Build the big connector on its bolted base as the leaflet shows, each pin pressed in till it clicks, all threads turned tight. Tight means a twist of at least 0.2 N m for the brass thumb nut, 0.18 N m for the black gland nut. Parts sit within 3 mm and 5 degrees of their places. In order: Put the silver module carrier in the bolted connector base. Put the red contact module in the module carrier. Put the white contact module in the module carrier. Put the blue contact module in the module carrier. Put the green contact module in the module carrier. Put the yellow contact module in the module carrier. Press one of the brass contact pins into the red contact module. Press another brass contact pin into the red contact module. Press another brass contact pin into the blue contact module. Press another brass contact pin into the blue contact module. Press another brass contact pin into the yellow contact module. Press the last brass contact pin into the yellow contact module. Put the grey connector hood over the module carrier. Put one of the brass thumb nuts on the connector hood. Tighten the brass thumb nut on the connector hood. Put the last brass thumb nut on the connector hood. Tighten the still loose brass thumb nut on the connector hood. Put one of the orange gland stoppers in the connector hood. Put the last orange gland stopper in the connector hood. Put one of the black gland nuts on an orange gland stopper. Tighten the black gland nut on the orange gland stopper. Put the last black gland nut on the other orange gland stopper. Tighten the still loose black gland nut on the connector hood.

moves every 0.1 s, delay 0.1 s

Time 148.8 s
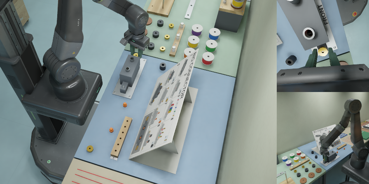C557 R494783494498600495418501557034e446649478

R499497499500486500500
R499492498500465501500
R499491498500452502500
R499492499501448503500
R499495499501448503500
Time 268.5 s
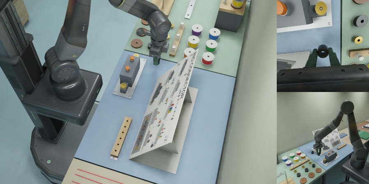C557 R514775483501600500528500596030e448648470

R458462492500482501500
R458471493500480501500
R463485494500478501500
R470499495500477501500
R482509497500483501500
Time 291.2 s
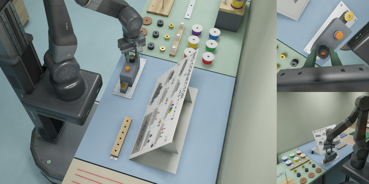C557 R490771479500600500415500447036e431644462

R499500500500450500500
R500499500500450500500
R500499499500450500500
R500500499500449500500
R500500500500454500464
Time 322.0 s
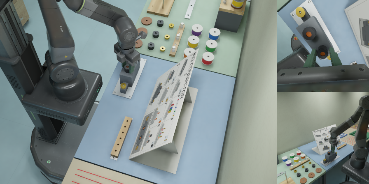C557 R485771465500600500584500446036e425643458

R500500499500444500500
R500500499500445500500
R500500500500445500500
R500500500500445500500
R500500500500445500500
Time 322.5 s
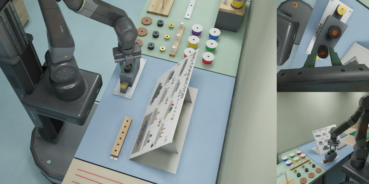C557 R485771465500600500589500545036e425643458

R499500499500445500500
R500500500500445500500
R500499500500445500500
R500499500500448500464
R500500499500467500500
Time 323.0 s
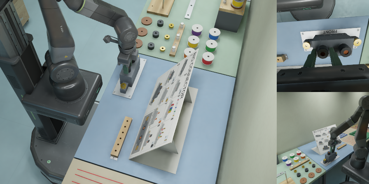C557 R485771465500600500518500598036e425643458

hold
R500500500
hold
hold
R500500499500504500500
R500500499500523500500
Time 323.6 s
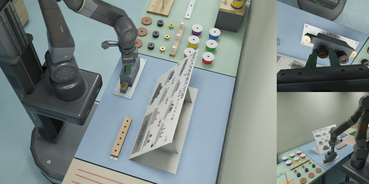C557 R485771465500600500490500599030e425643458

R500500499500543500500
R500500500500553500500
R500500500500555500500
R500500500500555500500
R500500500500555500500
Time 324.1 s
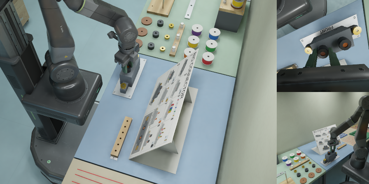C557 R485771465500600500574500567030e425643458

R500500500500555500500
R500500500500556500500
R500500500500556500500
R500500500500555500500
R500500500500555500500
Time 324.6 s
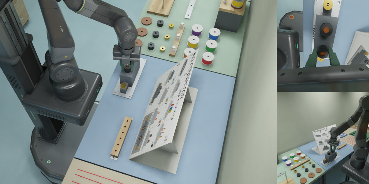C557 R485771465500600500596500471030e425643458

R500500500500555500500
R500500500500555500500
R500500500500555500500
R500500500500556500500
R500500500500556500500
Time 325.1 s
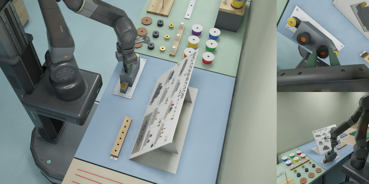C557 R485771465500600500525500403030e425643458

R500500500500555500500
R500500499500555500500
R500500499500555500500
R500500499500555500500
R500500499500555500500
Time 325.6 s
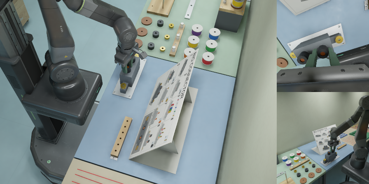C557 R485771465500600500430500429030e425643458

R500500499500556500500
R500500499500556500500
R500500499500555500500
R500500499500555500500
R500500499500555500500
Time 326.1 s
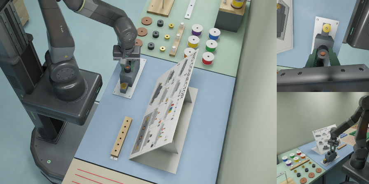C557 R485772465500600500403500523030e425643458

R500500499500555500500
R500500499500552500500
R500500499500533500500
hold
hold
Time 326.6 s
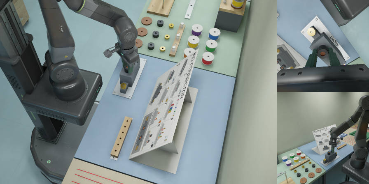C557 R485772465500600500441500581030e425643458

R500500499500500500500
hold
R500500499500500500510
R500500499500499500506
hold
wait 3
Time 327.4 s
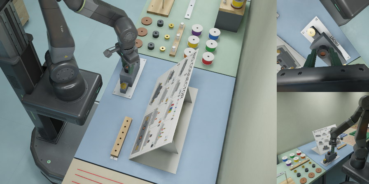C557 R485772465500600500441500581036e425643458

R499500500500497500500
R499500500500480500500
R500500500501461500500
R500500500501451500500
R500500500500450500500
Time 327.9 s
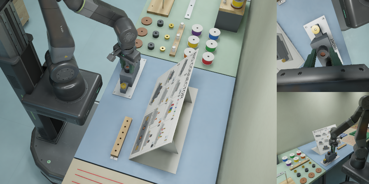C557 R485772465500600500410500544036e425643458

R500499500500450500500
R500499500500450500500
R500500499500450500500
R500500499500450500500
R500500500500450500500
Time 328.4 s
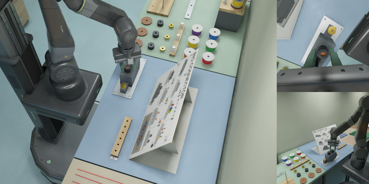C557 R485772465500600500407500462036e425643458

R500500500500450500500
R500500500500450500500
R500500500500450500500
R500500500500449500500
R499500499500453500464
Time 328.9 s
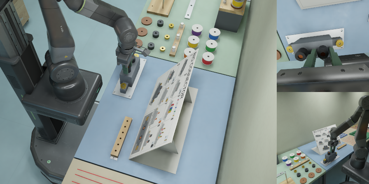C557 R485772465500600500485500401036e425643458

R500500499500471500500
R500499500500489500500
hold
hold
hold
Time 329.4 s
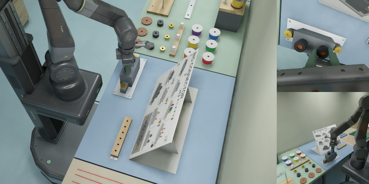C557 R485772465500600500511500401030e425643458

R500500500500504500500
R500500499500521500500
R500500499500539500500
R500501500500548500500
R500501500500550500500
R500501500500551500500
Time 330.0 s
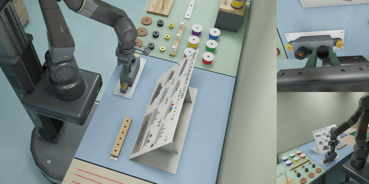C557 R485772465500600500455500411030e425643458

R500501500500551500500
R500501500500550500500
R500501500500550500500
R500500500500550500500
R500500500500550500500
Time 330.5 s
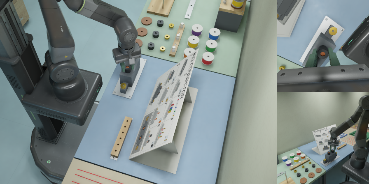C557 R485772465500600500401500483030e425643458

R500500500500550500500
R500500500500549500500
R500500500500487500500
hold
hold
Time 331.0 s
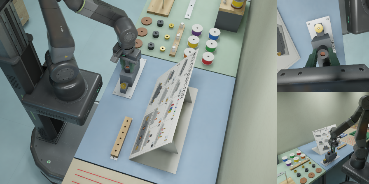C557 R485772465500600500403500522029e425643458

hold
hold
R500500499500516500500
R500500499500532500500
R500500499500539500500
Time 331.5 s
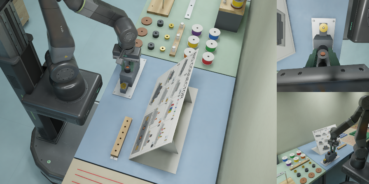C557 R485772465500600500405500532029e425643458

R500500500500538500500
R500500500500525500500
hold
hold
hold
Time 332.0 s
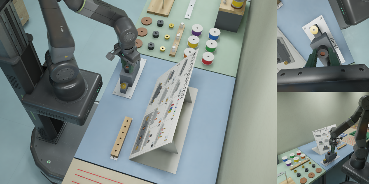C557 R485772465500600500426500567029e425643458

R500500499500502500510
R500500499500502500508
hold
hold
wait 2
R499492500500500500523
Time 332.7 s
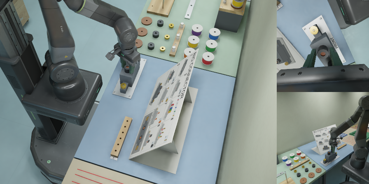C557 R485772465500600500427500568037e426643458

R499479500
R499468500
R500462500
R500462500
R500466499
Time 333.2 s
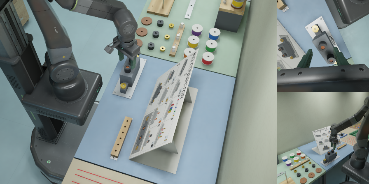C557 R485757465500600500427500568060e411643452

R500476499
R500489500
hold
hold
hold
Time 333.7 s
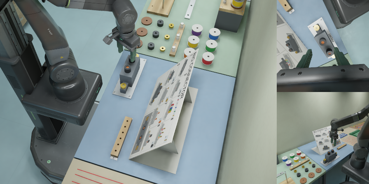C557 R485749465500600500427500568060e407643450

hold
hold
hold
hold
hold
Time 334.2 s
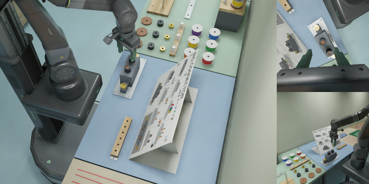C557 R485749465500600500427500568060e407643450

hold
hold
hold
hold
hold
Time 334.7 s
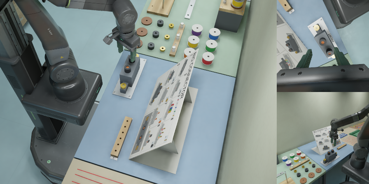C557 R485749465500600500427500568060e407643450

done
